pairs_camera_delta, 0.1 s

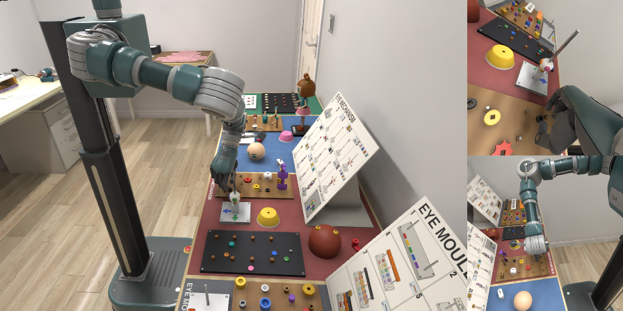R -16 107 982, 3 85 52, -38 49 -78, 12, tips 18 28 106, 18 66 108, 6 43 74, -10 41 66, -22 39 60. Base. Camera 615, -4 -85 -52

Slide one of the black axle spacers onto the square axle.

position x=+0 y=+3 z=+2 rotation rx=+0.0 ry=+0.1 rz=+0.0 grip=-1 thumb thumb_x=+0 thumb_y=+0 thumb_z=+0 index index_x=+0 index_y=+0 index_z=-1 middle middle_x=+0 middle_y=+0 middle_z=+0 ring ring_x=+0 ring_y=+0 ring_z=+0 little little_x=+0 little_y=+0 little_z=+0 | base forward=+0 left=+0 turn_left=+0.0
